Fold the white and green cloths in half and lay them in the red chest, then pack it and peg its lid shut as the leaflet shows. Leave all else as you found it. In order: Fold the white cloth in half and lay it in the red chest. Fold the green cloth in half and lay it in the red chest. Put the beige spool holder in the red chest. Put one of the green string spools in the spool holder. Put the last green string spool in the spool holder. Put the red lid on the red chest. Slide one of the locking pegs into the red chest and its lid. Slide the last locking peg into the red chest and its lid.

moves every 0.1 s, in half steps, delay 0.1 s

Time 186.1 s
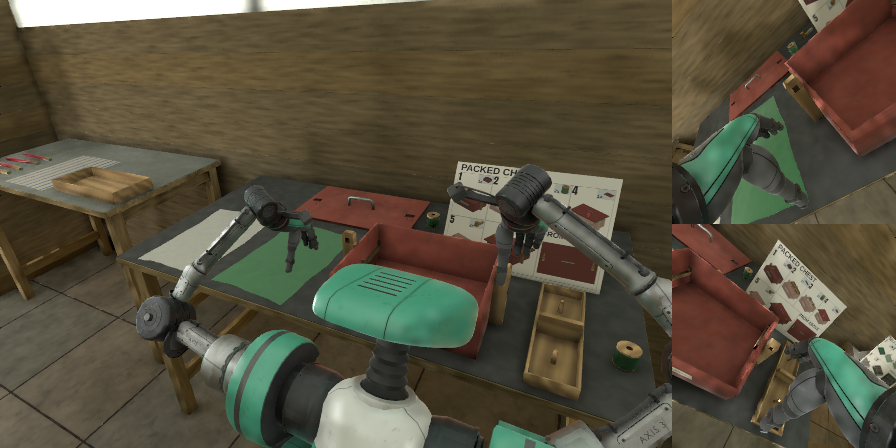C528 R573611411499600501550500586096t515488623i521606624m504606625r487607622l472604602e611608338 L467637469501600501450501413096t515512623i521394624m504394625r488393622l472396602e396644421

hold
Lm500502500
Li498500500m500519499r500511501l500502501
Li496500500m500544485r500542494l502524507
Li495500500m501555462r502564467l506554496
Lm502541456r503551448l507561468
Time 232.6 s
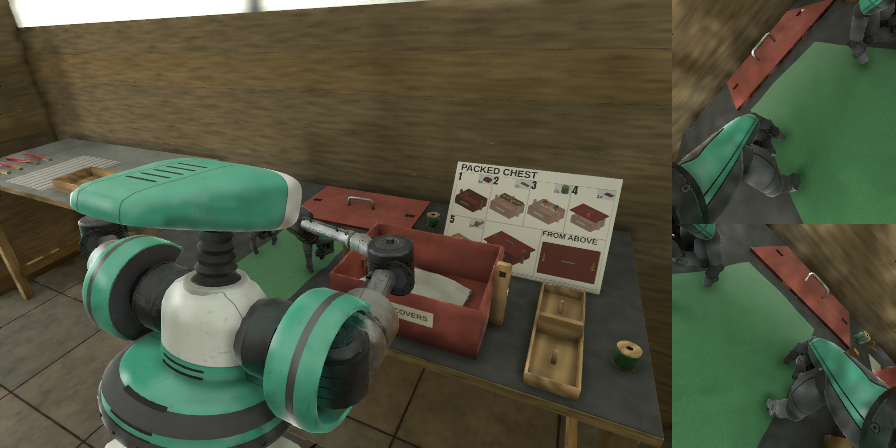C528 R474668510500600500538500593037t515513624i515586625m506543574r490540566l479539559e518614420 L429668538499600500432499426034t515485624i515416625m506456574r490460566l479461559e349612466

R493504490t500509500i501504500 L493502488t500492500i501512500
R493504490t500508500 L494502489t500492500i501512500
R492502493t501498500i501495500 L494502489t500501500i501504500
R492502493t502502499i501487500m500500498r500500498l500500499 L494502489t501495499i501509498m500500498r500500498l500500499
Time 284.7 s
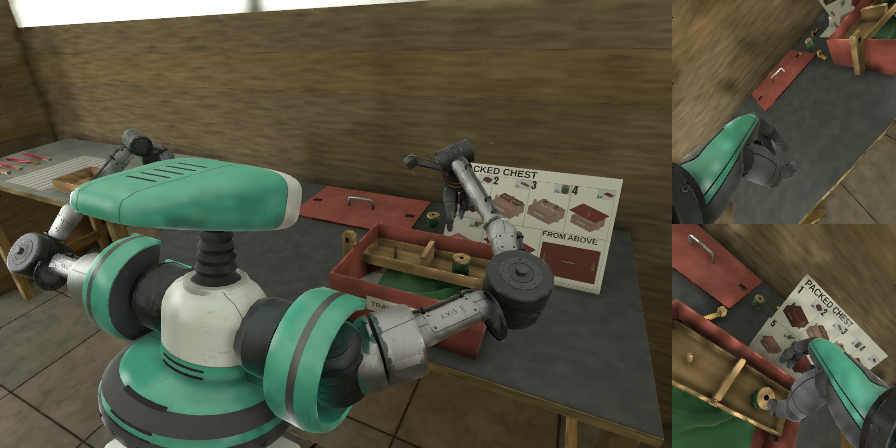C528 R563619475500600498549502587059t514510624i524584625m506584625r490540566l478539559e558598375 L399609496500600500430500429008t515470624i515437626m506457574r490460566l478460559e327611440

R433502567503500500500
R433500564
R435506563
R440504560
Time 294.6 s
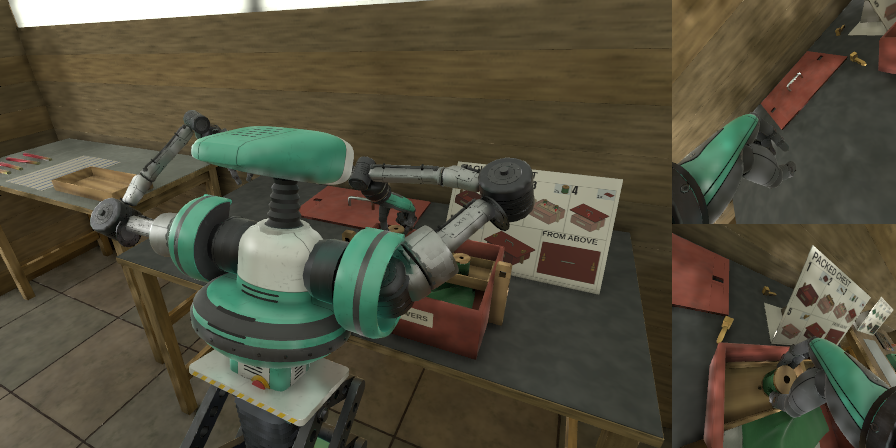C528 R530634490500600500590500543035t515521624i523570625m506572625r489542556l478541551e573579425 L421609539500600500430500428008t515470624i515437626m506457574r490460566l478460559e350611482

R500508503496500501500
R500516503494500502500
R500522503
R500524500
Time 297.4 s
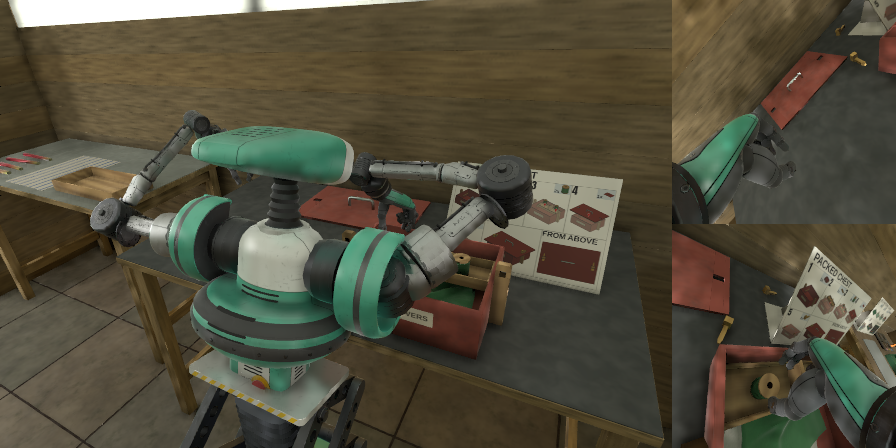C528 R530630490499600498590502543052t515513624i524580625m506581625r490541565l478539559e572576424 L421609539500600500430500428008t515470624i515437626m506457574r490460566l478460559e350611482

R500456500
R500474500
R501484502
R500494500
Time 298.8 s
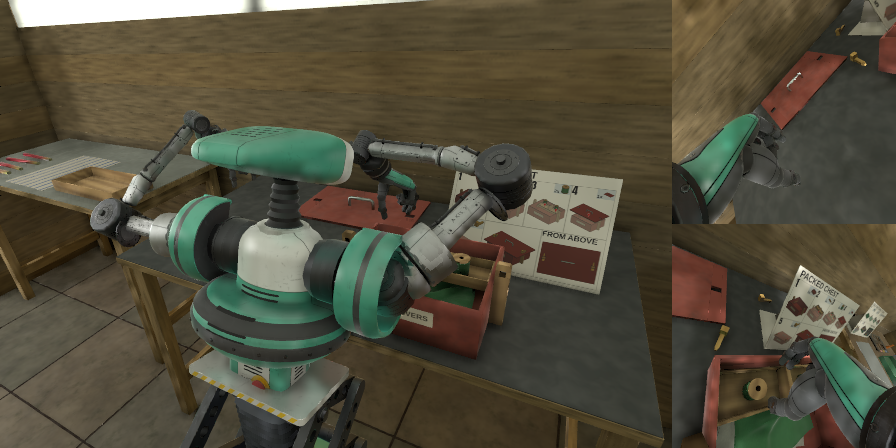C528 R530619490499600497590502543052t515513624i524580625m506581625r490541566l479539559e570572422 L421609539500600500430500428049t514493627i516410628m505447607r489458594l480464576e350611482

Lr500464507l494446505
Lm500490499r501483498l498471493
Lt500501500r500490498l501489495
hold
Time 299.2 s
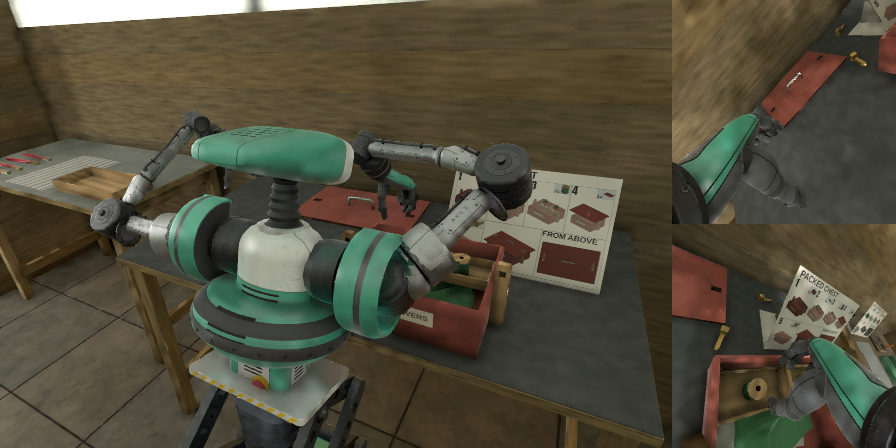C528 R530619490499600497590502543052t515513624i524580625m506581625r490541566l479539559e570572422 L421609539500600500430500428096t515512623i521395624m504395625r488400623l471400605e350611482

hold
hold
hold
hold
R523490483500496500500 L523510515t500492501i500508501m500504500r500503500l500503501
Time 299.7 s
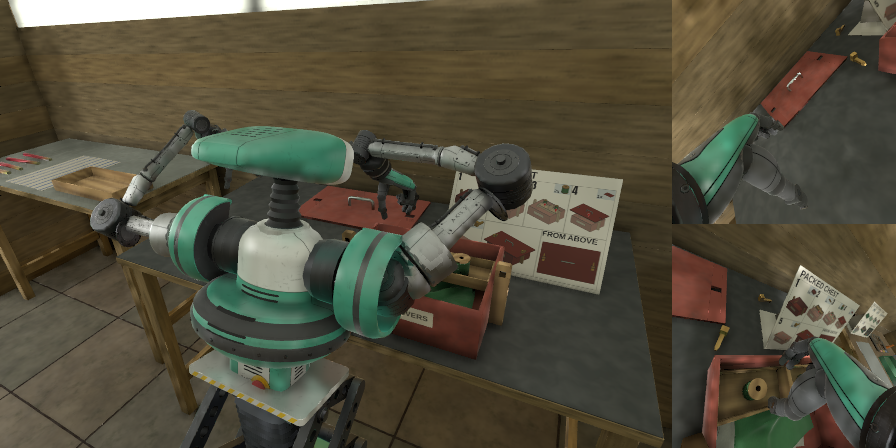C528 R530619490499600497590502543052t515513624i524580625m506581625r490541566l479539559e570572422 L421609539500600500430500428096t515512623i521394624m504394625r487393622l472396603e350611482

R545482464500490500500 L545520531t500487501i500514501m500510500r500509500l500507504
R566476448501480502500 L566526543502498499500t500485501i500515501m500513500r500512500l500510505
R574474443500470500500e544538388 L577528550503496498500t500487500i500513500m500513500r500512500l500511504
R578470440500466500500 L581532552505494496500t500487500i500513500m500513500r500512500l500510503
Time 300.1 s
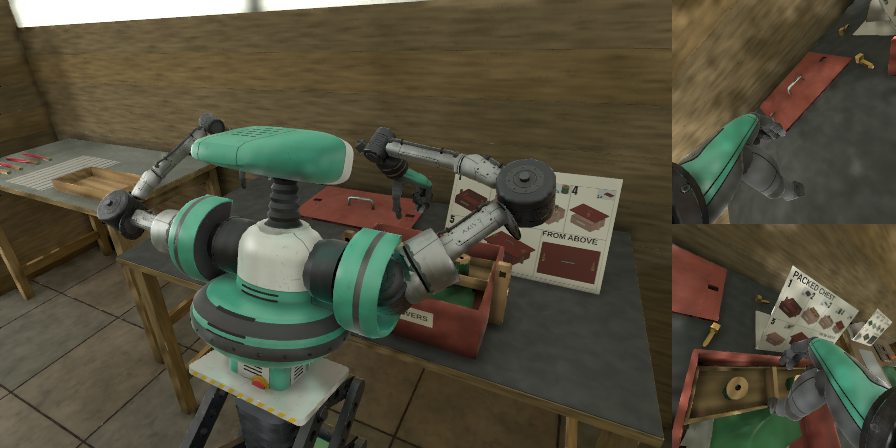C528 R540616482499600498585502553052t515513624i524580625m506581625r490541566l479539559e576575411 L431613546501600500431501428076t515498624i521409625m504405625r487404622l472405607e353608487

R575470440500464500500 L580534555505494496500t500487500i500512500m500512500r500512500l500510501
R575472440500464500500 L579534556505496496500t500486500i500512500m500512500r500512500l500512500
R576472441500464500500 L580534555505496496500t500489500i500512500m500512500r500512500l500511500
R576472441500464500500 L580534555505496496500t500491500i500505500m500512500r500512500l500511500
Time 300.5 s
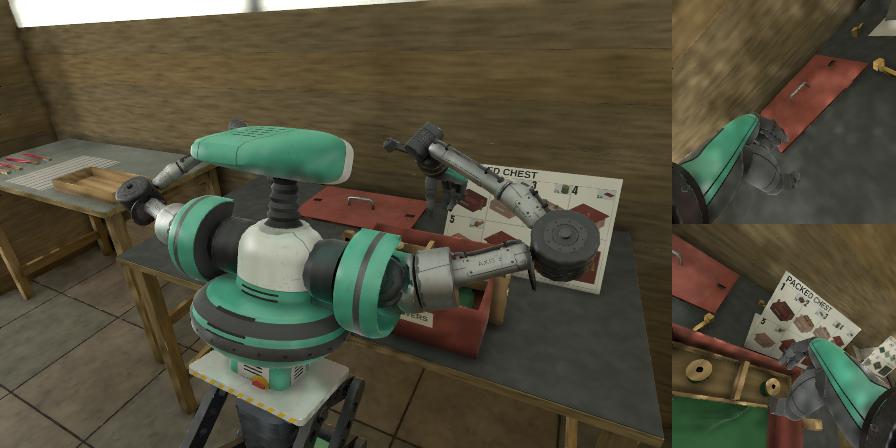C528 R556610470499600498568501573052t515513624i524580625m506581625r490541566l479539559e582588386 L448620558503600503433504426045t515482624i521425625m504420625r487418622l473421609e361604498

R575472440500464500500 L580532555505494496500t500498500i500505500m500506500r500511500l500505500e551482549
R575472440500464500500 L580532555506494495500t500498500m500505500r500505500l500504500
R573472441500464500500 L580530555506494495500t500501500i500501500m500499500r500503500
R570472446500466500500 L580534555505496496500t501489498i500505499m500503500
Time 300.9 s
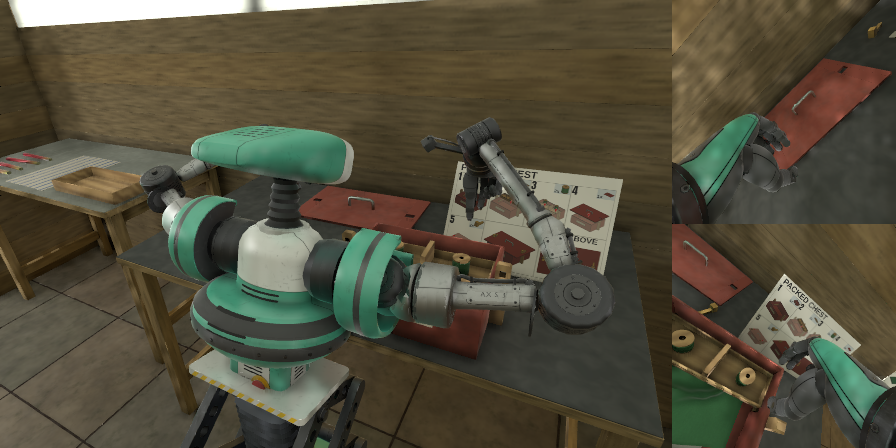C528 R572604457500600499547501588052t515513624i524580625m506581625r490541566l479539559e580601369 L465627570505600506436508423032t515477624i521431625m504430625r487430622l472428609e372601509

R563476451502468499500 L579534556505496496500t500499500i500501500m500502500
R550482460500474500500 L579534556505496496500t500491498i500505499
R536486471500482500500 L579532556505494496500t499503501i500498501e578498532
R519492486 L579532556506494498500e582496527
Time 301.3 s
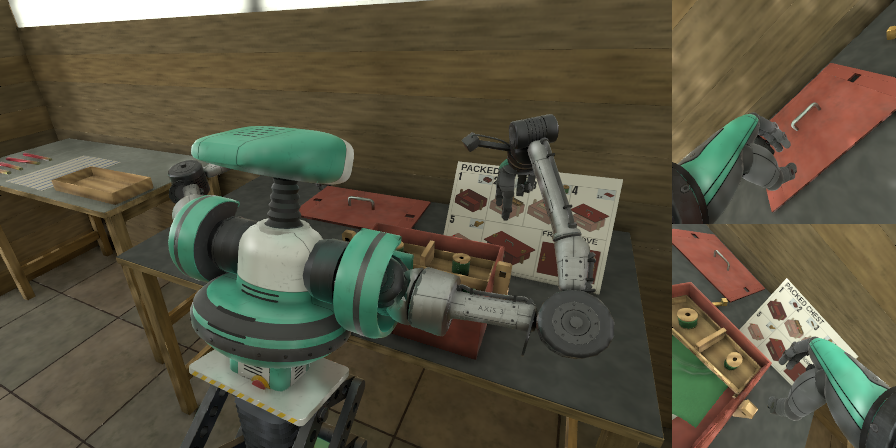C528 R585599447499600500527500596052t515513624i524580625m506581625r490541566l479539559e577607362 L483634582507599508438510422023t515471623i521435625m504432625r487431622l472429609e388601518

L580530555508496497500
L580532555506496495500i500499500
L579532556505494496500
L574528553505494496500
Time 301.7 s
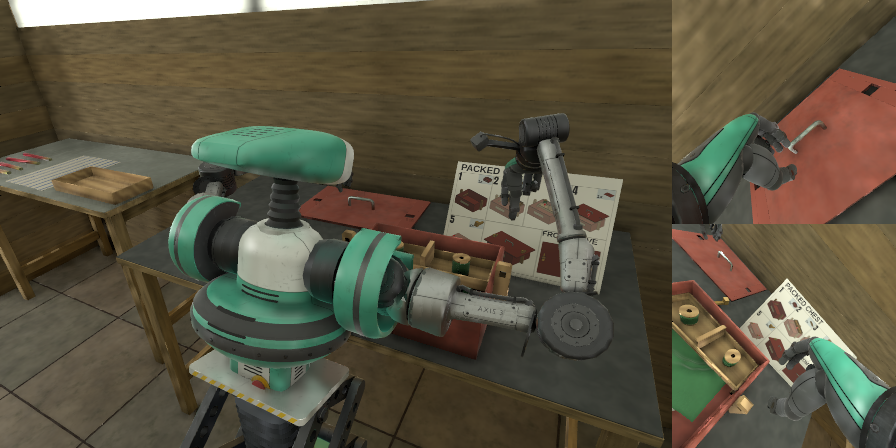C528 R586599446500600500525500597052t515513624i524580625m506581625r490541566l479539559e577608362 L500641594509599511441514420028t515474625i521432626m504432625r487431622l472429609e407601523

L567524547506496498500
L551518535506496498500
L535512524
R499498498 L518506514
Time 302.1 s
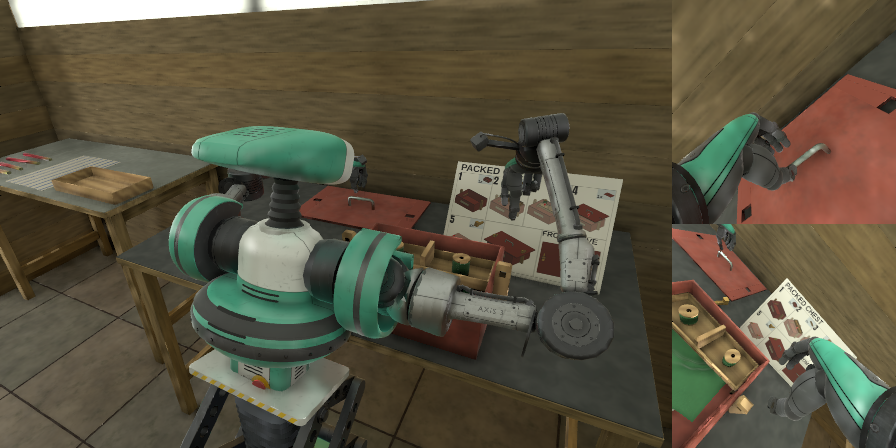C528 R586599446500600500526500597052t515513624i524580625m506581625r490541566l479539559e577607362 L512646602509599513444516419028t515475625i521432626m504432625r487431622l472429609e426605523

L508502507
L501500504
hold
hold
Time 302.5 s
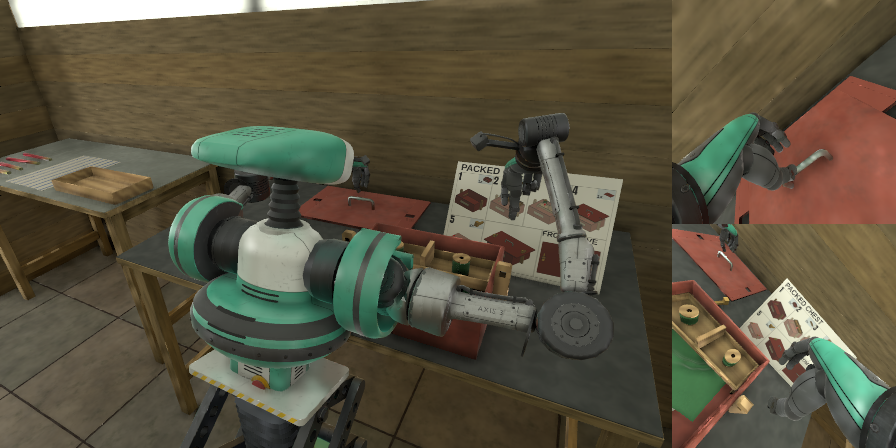C528 R586599446500600500525500597052t515513624i524580625m506581625r490541566l479539559e577607362 L514647604510599514444517419028t515475625i521432626m504432625r487431622l472429609e431606523

hold
L499520496502498499500
L498542494e490510503
L498552497500498500500
L499548498t500497500i500503500m500502500r500503500l500503500
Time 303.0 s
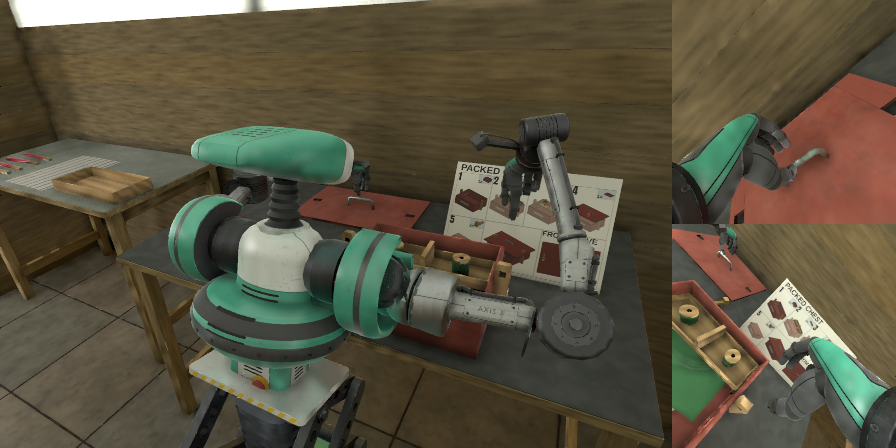C528 R586599446500600500526500597052t515513624i524580625m506581625r490541566l479539559e577607362 L514651603510598515445518419028t515475625i521432626m504432625r487431622l472429609e430608523

L500546497t500494500i500506500m500504500r500505500l500505500
L499538498m500504500r500505500l500505500
L499522498t500495500i500506500m500504500r500505500l500505500
Lt500495500i500506500m500504500r500505500l500505500
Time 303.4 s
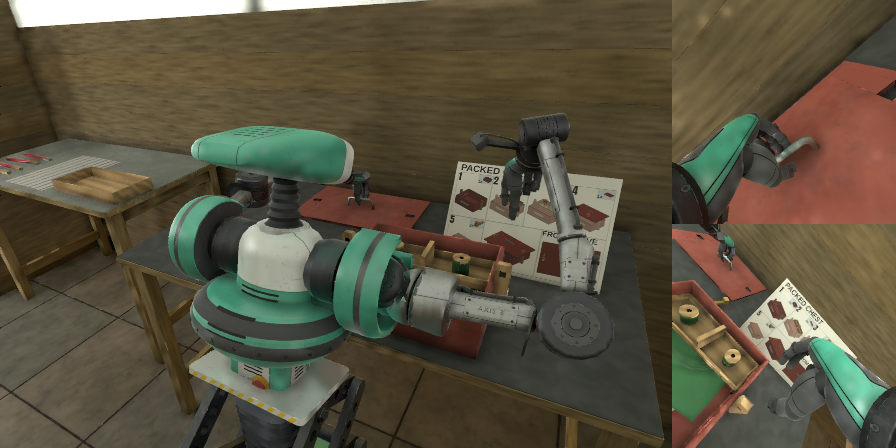C528 R586599446500600500526500597052t515513624i524580625m506581625r490541566l479539559e577607362 L514661603510598515445518418019t515470625i521437626m504435625r487435622l472433609e430612523

L500498500t500495500i500506500m500505500r500505500l500506500
Lt500495500i500506500m500505500r500505500l500506500
Lt500495500i500506500m500505500r500505500l500506500
Lt500495500i500502499m500505500r500505500l500506500
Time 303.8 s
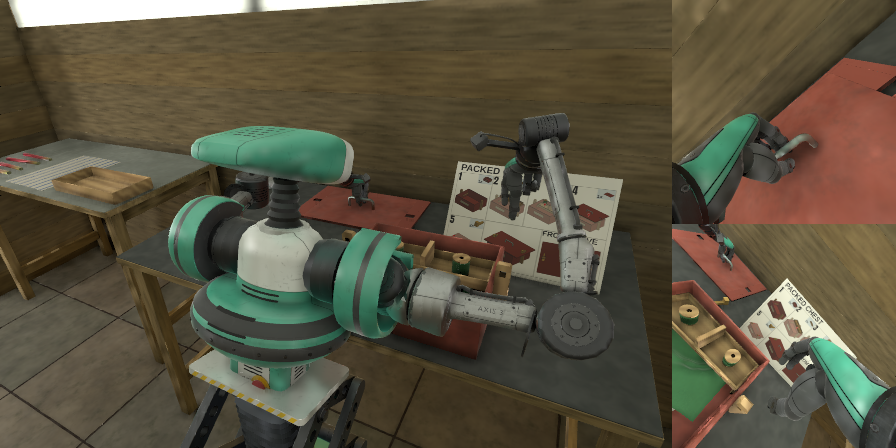C528 R586599446500600500526500597052t515513624i524580625m506581625r490541566l479539559e577607362 L514662603510598515445518418007t515464625i521443626m504441625r487441622l472440609e430612523

Lt500495500i500501499m500505500r500505500
Lt500495500m500505500r500505500l501500500
Lt500498500i500502500m499500500r500505500l501502499
L499500498t502483493i499510496m500502498l501503499
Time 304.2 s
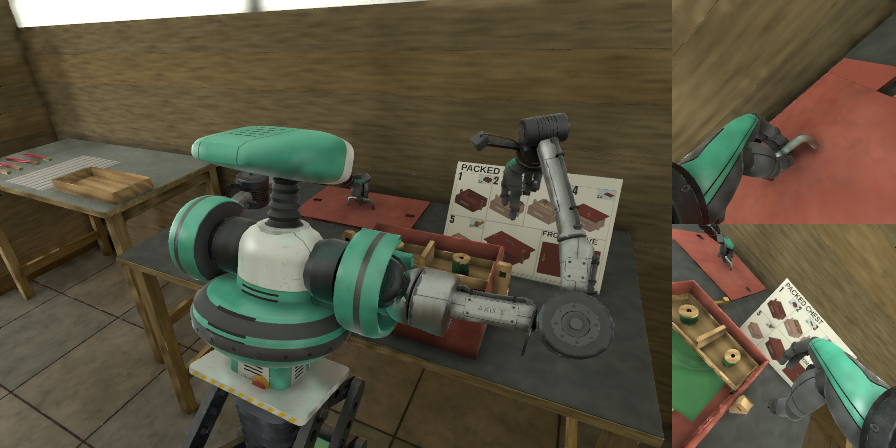C528 R586599446500600500526500597052t515513624i524580625m506581625r490541566l479539559e577607362 L514662603510598515445518418000t515459625i521444626m504447625r487447622l472444610e430612523

Lt504469483i498519492m500506496r501505498
Lt506460474i498524487m501510494r501508496l501504499
Lt506463476r501507497l501505498
Ll502506498
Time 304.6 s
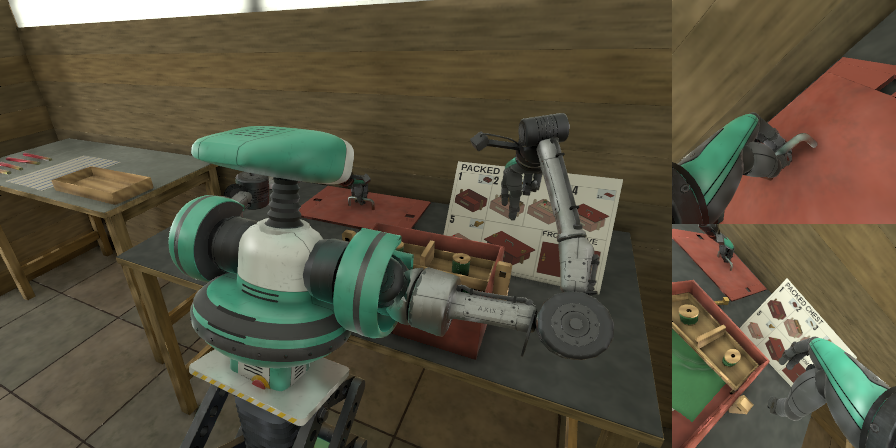C528 R586599446500600500526500597052t515513624i524580625m506581625r490541566l479539559e577607362 L514663603509598515445517418000t514455623i518446625m504450623r487450622l471443610e430612523

L500492500i499522489m501506497
L499490498r501503498
L499488498l501505499
Lt505465478
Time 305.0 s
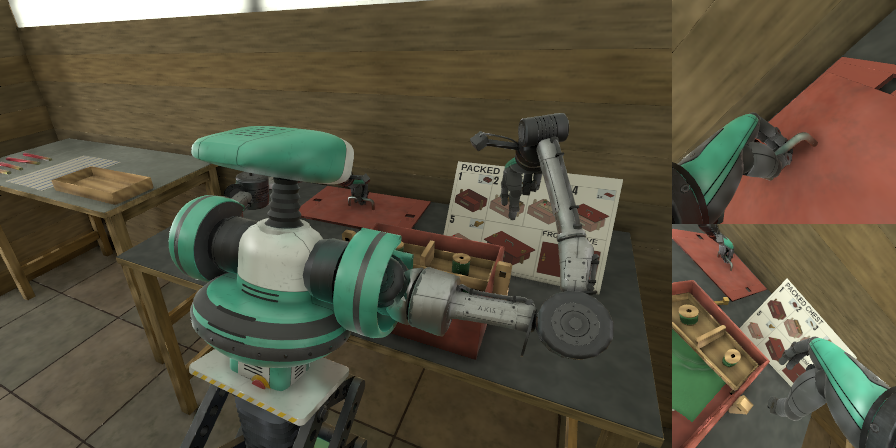C528 R586599446500600500526500597052t515513624i524580625m506581625r490541566l479539559e577607362 L514663603509599514445517418000t516454623i521447625m505451623r487451621l472444609e430612523

Lr501504498l500504499
Lt504465478i498523488
L500488500
L500472500l500503499
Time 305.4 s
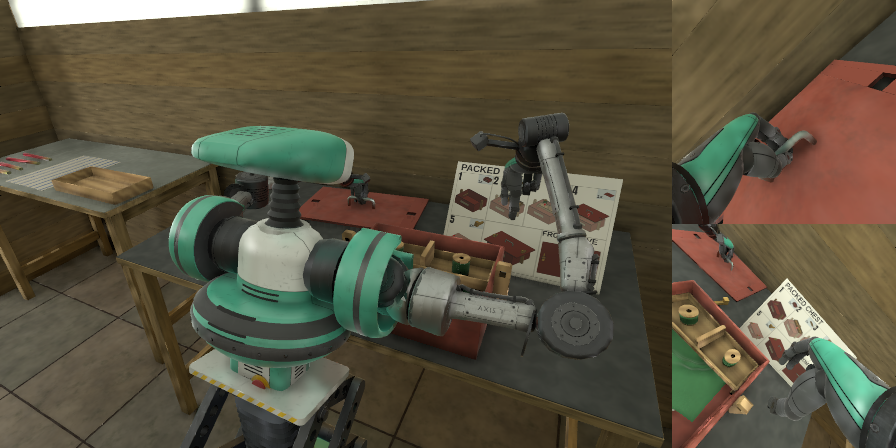C528 R586599446500600500526500597052t515513624i524580625m506581625r490541566l479539559e577607362 L514662603510598514445517418000t517454623i521446625m505451622r488453620l472446609e430612523

L500456497i498524488
L499446496
L498444497t503465478r500502499
L499452498
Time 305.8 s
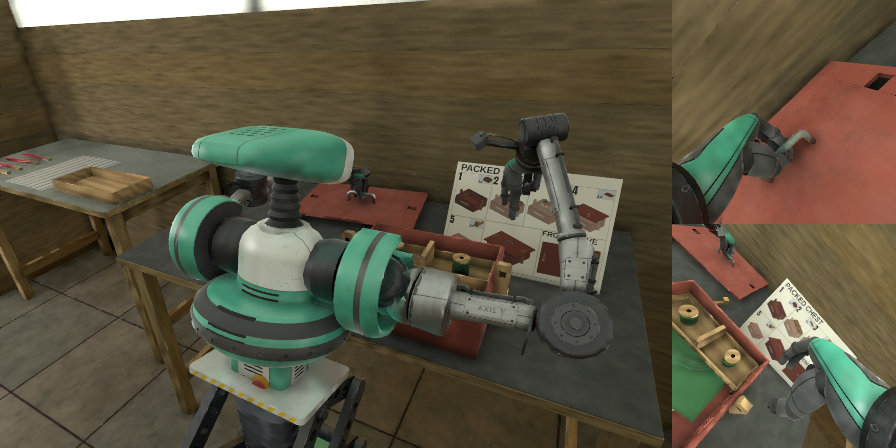C528 R586599446500600500526500597052t515513624i524580625m506581625r490541566l479539559e577607362 L514656603510598515445518418000t517454623i522446625m505451622r488453620l472447609e429609523

L500466500i497524488l501503499
L499484498
L499488498
hold
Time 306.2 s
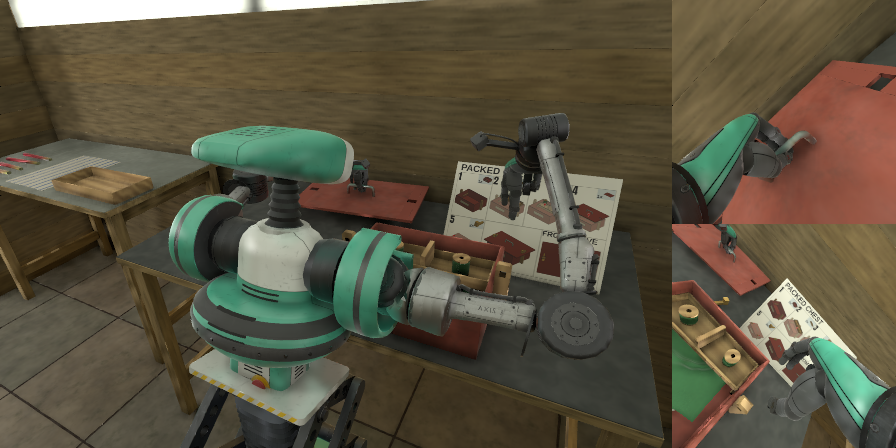C528 R586599446500600500526500597052t515513624i524580625m506581625r490541566l479539559e577607362 L514649603510598515445517418000t517454623i521446625m505452622r487453620l472447609e429607523

Li498525487r501501500
hold
hold
Lt502466479r500502499
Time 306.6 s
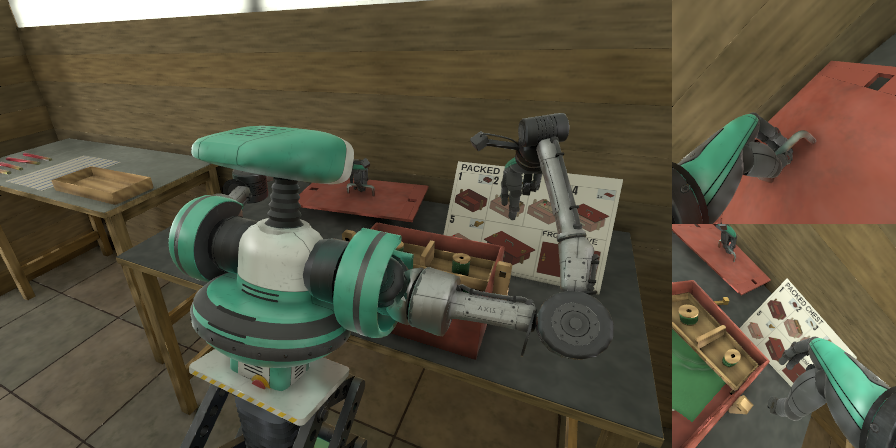C528 R586599446500600500526500597052t515513624i524580625m506581625r490541566l479539559e577607362 L514649603510598515445517418000t516454623i521446625m505451622r488453621l471448609e429607523

Ll502503499
L499494496
L499496496r500501499
hold
